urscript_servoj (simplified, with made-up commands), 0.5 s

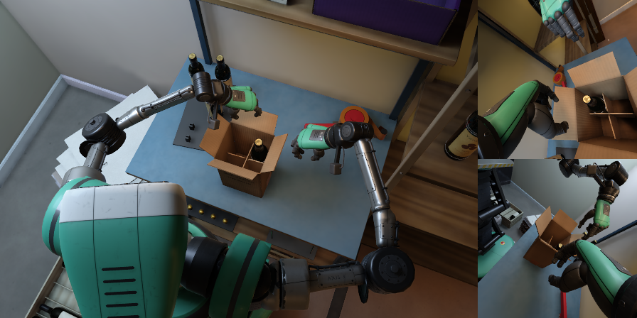R joints 81 70 -78 101 120 -74 -61, 421 -236 358, -1 1 -100, 3 100 1, 23, tips 15 28 125, 24 66 125, 6 65 125, -10 40 66, -22 39 59. L joints 64 27 -58 97 64 -73 -7, 495 -18 349, 11 5 -99, -43 90 0, 31, tips 15 -16 124, 15 -78 126, 7 -44 74, -10 -40 66, -22 -39 60. Torso joints 423. Base. Camera -61 -300 1448, 34 21 -92, 36 -93 -8
right: servoj([1.4088, 1.2169, -1.3602, 1.7655, 2.0889, -1.2983, -1.0589])
right: rq_move(195)
right: set_thumb([0.015, 0.028, 0.125])
right: set_index([0.024, 0.066, 0.125])
right: set_middle([0.006, 0.065, 0.125])
right: set_ring([-0.010, 0.040, 0.066])
right: set_little([-0.022, 0.039, 0.059])
left: servoj([1.1092, 0.4627, -1.0121, 1.6977, 1.1246, -1.2744, -0.1192])
left: rq_move(174)
left: set_thumb([0.015, -0.016, 0.124])
left: set_index([0.015, -0.078, 0.126])
left: set_middle([0.007, -0.044, 0.074])
left: set_ring([-0.010, -0.040, 0.066])
left: set_little([-0.022, -0.039, 0.060])
set_torso([0.423])
set_base([0.000, 0.000, 0.0000])

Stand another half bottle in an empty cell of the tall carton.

right: servoj([1.4092, 1.2161, -1.3603, 1.7657, 2.0882, -1.2984, -1.0576])
right: set_ring([-0.010, 0.041, 0.065])
right: set_little([-0.021, 0.040, 0.059])
left: servoj([1.1068, 0.5766, -0.9470, 1.5892, 1.0293, -1.2683, 0.0198])
left: rq_move(160)
left: set_thumb([0.015, -0.012, 0.124])
left: set_index([0.015, -0.082, 0.125])
left: set_little([-0.021, -0.039, 0.059])
set_base([0.000, 0.000, -0.0001])
